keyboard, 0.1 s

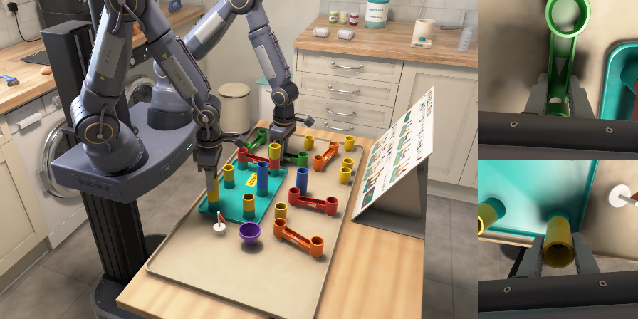R -89 661 896, 0 100 0, -13 0 -99, 33. L 133 732 1146, 0 100 0, -51 0 -86, 23. Base. Camera 761, -1 55 84, 100 2 0

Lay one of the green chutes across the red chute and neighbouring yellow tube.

R> z15 L> x23
